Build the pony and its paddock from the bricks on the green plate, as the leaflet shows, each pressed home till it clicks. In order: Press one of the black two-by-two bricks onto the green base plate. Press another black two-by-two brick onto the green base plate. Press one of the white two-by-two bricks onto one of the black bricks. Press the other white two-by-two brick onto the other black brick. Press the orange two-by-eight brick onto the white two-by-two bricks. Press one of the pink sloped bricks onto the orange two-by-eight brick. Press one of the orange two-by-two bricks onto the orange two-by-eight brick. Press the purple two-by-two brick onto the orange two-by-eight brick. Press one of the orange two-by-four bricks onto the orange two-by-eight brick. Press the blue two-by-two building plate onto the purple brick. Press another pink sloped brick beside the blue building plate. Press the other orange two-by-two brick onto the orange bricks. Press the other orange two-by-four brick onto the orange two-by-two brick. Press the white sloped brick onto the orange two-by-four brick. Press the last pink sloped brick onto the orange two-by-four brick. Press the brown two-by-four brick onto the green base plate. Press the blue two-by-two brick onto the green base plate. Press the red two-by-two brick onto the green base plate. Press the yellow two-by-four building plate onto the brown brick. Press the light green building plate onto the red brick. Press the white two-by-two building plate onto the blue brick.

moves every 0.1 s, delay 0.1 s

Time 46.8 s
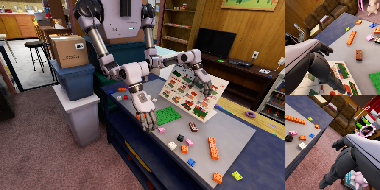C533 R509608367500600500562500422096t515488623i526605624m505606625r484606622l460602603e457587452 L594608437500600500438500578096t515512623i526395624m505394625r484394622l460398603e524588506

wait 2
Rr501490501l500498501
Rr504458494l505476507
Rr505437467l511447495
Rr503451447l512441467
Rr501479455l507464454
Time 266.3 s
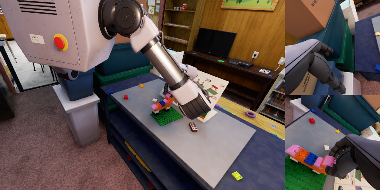C533 R552622448499600500451500587035t514521624i523571625m505571625r488542556l472540551e549571349 L405573514500600500470500405096t515512623i526395624m505394625r484394622l460398603e394588443

R509476489500492500500t500491500i501510500m500511500r500499505l500499505
R514483482500487500500i501507500r500499505l500499505
R518494478500484500500m500503500r500499505
R520505476500482500500
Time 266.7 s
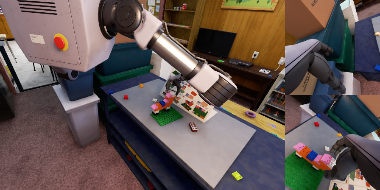C533 R556614443500600500439500579057t515511624i524582625m505583625r489540564l473538558e561554346 L405573514500600500470500405096t515512623i526395624m505394625r484394622l460398603e394588443

R520510475500482500500l500500501
R520515475500482501500
R520518475499482500500
R519520476499482500500
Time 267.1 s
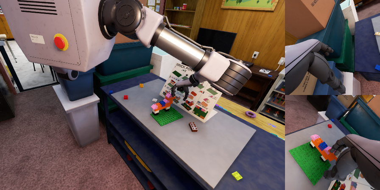C533 R565619433500600500421500561058t515510624i524583625m505583625r489540566l473538559e567543347 L405573514500600500470500405096t515512623i526395624m505394625r484394622l460398603e394588443

R520521475499482500500
R520521475500482500500
R520521475500482499500
R521522475499482499500
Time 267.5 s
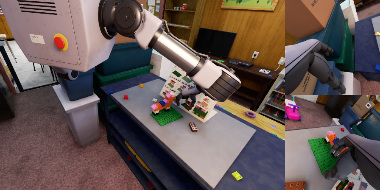C533 R574628422500600500407500538058t515510624i524583625m505583625r489540566l473538559e564550349 L405573514500600500470500405096t515512623i526395624m505394625r484394622l460398603e394588443

R520521476499482499500
R520522476500482500500
R520521475500482500500
R517519479499485499500
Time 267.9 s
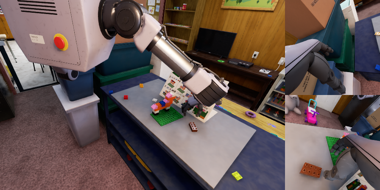C533 R583637412499600501401499513058t515510624i524583625m505583625r489540566l473538559e560559354 L405573514500600500470500405096t515512623i526395624m505394625r484394622l460398603e394588443

R514518483499488498500
R508516491499492499500
R504513496
R501507499
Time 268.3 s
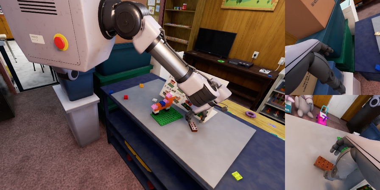C533 R587644406499600500400499497058t515510624i524583625m505583625r489540566l473538559e557565361 L405573514500600500470500405096t515512623i526395624m505394625r484394622l460398603e394588443

hold
R501500500
hold
R500501500t500503500i500498500m500499500
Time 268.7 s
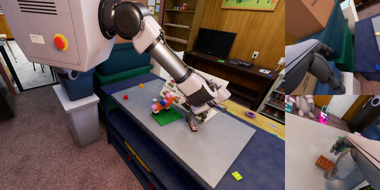C533 R588645406500600500400500497058t515510624i524583625m505583625r489540566l473538559e556567362 L405573514500600500470500405096t515512623i526395624m505394625r484394622l460398603e394588443

R500505500t500506500i500495500m500495500
R500510500
R500514501t500505500i500495500m500495500
R500515500t500504500i500495500m500495500
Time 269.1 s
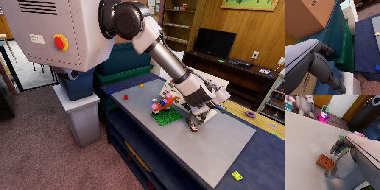C533 R588648406500600500400500498048t515515624i523578625m505579625r489540566l473538559e555568364 L405573514500600500470500405096t515512623i526395624m505394625r484394622l460398603e394588443

R500512501i500495500m500495500
R500509500t500503500i500495500m500496500
Rt500503500i500495500m500496500
Rt500503500i500495500m500496500
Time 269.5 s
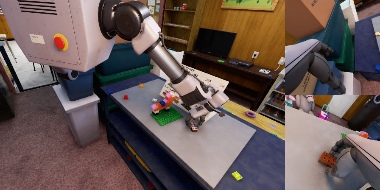C533 R588653406500600500400500498038t515519624i523572625m505573625r489540566l473538559e553571369 L405573514500600500470500405096t515512623i526395624m505394625r484394622l460398603e394588443

Rt500503500i500495500m500496500
Rt500503500i500495500m500496500
Rt500503500i500495500m500496500
Rt500499501i500499500m500496501
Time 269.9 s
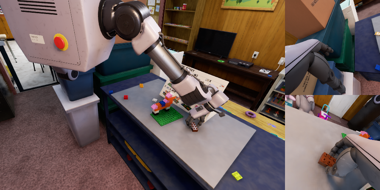C533 R588653406500600500400500497030t515522624i522567626m505568625r489540566l473538559e553571369 L405573514500600500470500405096t515512623i526395624m505394625r484394622l460398603e394588443

Rm500495500
Rt501513497i499493498m500495498r500500499l500500499
Rt503528492i499486496m500490495r500500497l500500497
Rt504538486i498481494m500486493
